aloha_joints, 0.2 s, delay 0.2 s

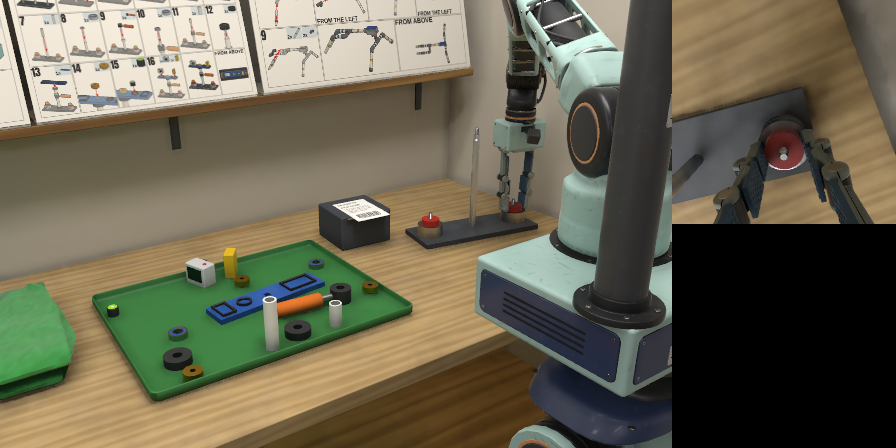R joints 25 63 -22 63 24 57 -38, 547 -379 61, 1 0 -100, -19 -98 0, 37. Torso joints 437. Base. Camera -451 704 568, 79 -49 -36, -53 -85 -2
[0.442, 1.108, -0.379, 1.105, 0.412, 0.996, -0.661, 0.27, 0.437, 0.000, 0.000, 0.000]

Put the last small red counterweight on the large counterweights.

[0.442, 1.109, -0.379, 1.103, 0.412, 0.997, -0.660, 0.36, 0.437, 0.000, 0.000, 0.000]
